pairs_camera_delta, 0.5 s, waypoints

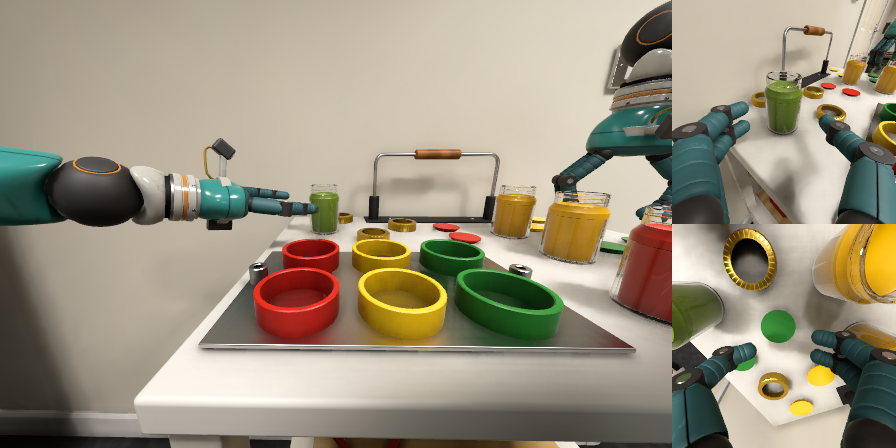R 421 -16 346, 0 97 25, -91 -11 41, 56, tips 0 -37 134, 12 36 136, -12 36 136. L -75 -34 393, 76 0 65, 64 20 -74, 78, tips 0 48 145, 12 -47 147, -12 -47 147. Base. Camera 927, 0 -97 -25

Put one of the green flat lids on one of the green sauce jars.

R: position x=+5 y=+49 z=+6 rotation rx=-0.1 ry=+0.0 rz=+0.0 grip=-1 thumb thumb_x=+0 thumb_y=+0 thumb_z=+0 index index_x=+0 index_y=+0 index_z=-1 middle middle_x=+0 middle_y=+0 middle_z=-1 | L: position x=+43 y=+7 z=+41 grip=+1 thumb thumb_x=+0 thumb_y=+0 thumb_z=+0 index index_x=+0 index_y=+0 index_z=+0 middle middle_x=+0 middle_y=+0 middle_z=+0 | base forward=+0 left=+0 turn_left=+0.0
